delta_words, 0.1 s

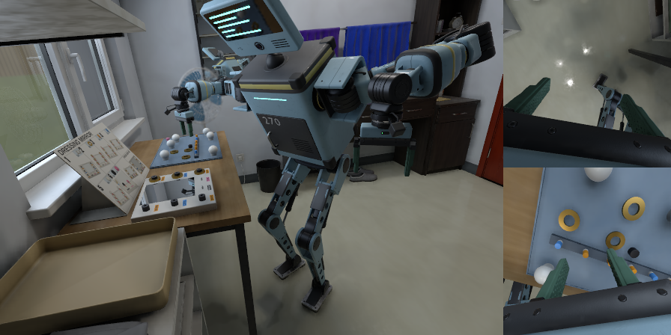R -378 346 1371, 0 100 2, -70 -2 71, 60. L 318 303 637, 1 100 0, -92 1 39, 110. Base. Camera 474, -3 39 92, 100 9 0

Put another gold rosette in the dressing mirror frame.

R right 1 away 1 L right 1 up 1 away 1 B520510534
